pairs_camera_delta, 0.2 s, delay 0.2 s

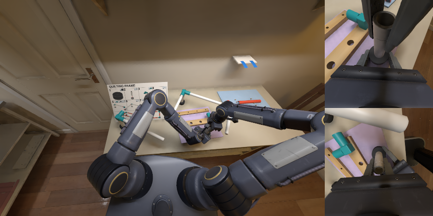R 323 135 732, 1 58 81, -15 80 -58, 26. L 319 181 791, 64 3 77, 56 67 -49, 54. Base. Camera 774, 0 -59 -81

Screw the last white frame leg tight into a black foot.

R: position x=-2 y=+1 z=+1 rotation rx=+0.0 ry=+15.1 rz=+20.9 grip=+12 | L: position x=+0 y=+0 z=+0 rotation rx=+0.3 ry=-0.1 rz=+0.1 grip=-10 | base forward=+0 left=+0 turn_left=+0.0
